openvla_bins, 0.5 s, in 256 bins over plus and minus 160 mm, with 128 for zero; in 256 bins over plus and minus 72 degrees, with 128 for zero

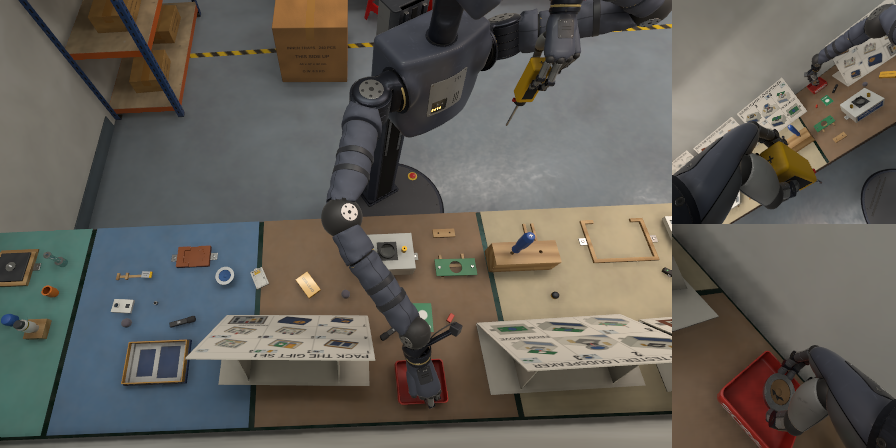R 230 416 1019, 3 42 91, 30 86 -41, 51, tips 16 12 124, 24 78 125, 6 78 125, -10 43 56, -22 42 51. L 472 -349 920, -2 43 90, -2 -90 43, 36, tips 14 -20 124, 24 -70 125, 7 -71 125, -10 -43 56, -22 -42 51. Base. Camera 1961, -3 -42 -91

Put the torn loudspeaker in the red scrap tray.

129 132 137 128 128 128 144 127 113 130 128 136 129 128 136 130 128 128 128 128 128 128 128 128 128 128 128 128 56 128 128 128 128 128 128 128 128 128 128 128 128 128 128 128 128 128 128
